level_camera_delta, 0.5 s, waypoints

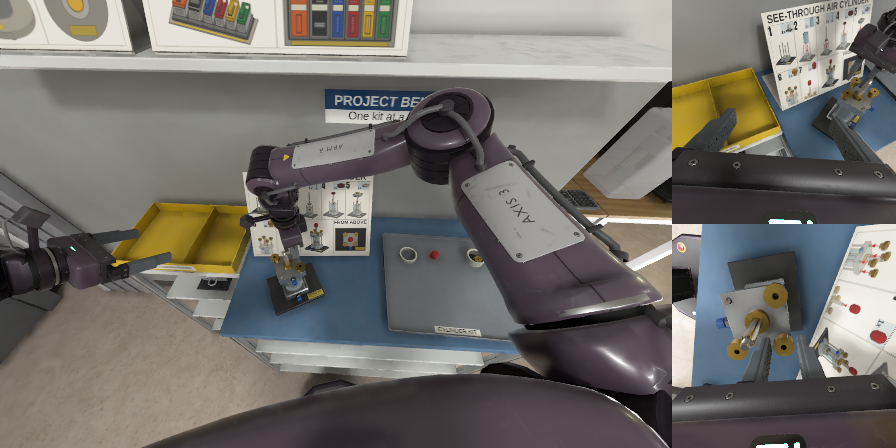R -118 527 356, 0 100 0, -35 0 94, 30. L -402 395 274, 42 57 70, 86 0 -51, 110. Base. Camera 704, 0 76 65, 100 0 0

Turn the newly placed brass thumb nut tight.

R501500500500417500471 L500500500 B500500500
